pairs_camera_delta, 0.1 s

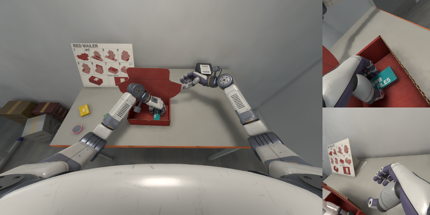R 136 -148 661, -86 38 35, -14 -83 55, 45, tips 15 17 124, 21 77 126, 4 77 126, -13 78 121, -28 80 109. L -26 36 700, 0 56 83, -100 -3 2, 35, tips 15 -20 124, 21 -70 125, 4 -70 125, -12 -69 122, -27 -66 109. Base. Head 0 56. Camera 1405, 0 -56 -83

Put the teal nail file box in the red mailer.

R: position x=+0 y=+0 z=+0 grip=+1 thumb thumb_x=+0 thumb_y=+0 thumb_z=+0 index index_x=+0 index_y=+0 index_z=+0 middle middle_x=+0 middle_y=+0 middle_z=+0 ring ring_x=+0 ring_y=+0 ring_z=+0 little little_x=+0 little_y=+0 little_z=+0 | L: position x=+0 y=+4 z=+7 rotation rx=+0.2 ry=+0.0 rz=-0.1 grip=-14 thumb thumb_x=+0 thumb_y=-17 thumb_z=-4 index index_x=+0 index_y=+9 index_z=-2 middle middle_x=+0 middle_y=+4 middle_z=-1 ring ring_x=-1 ring_y=+3 ring_z=-1 little little_x=+0 little_y=-1 little_z=+0 | base forward=+0 left=+0 turn_left=+0.0 | head pan=-0.1 tilt=+0.0
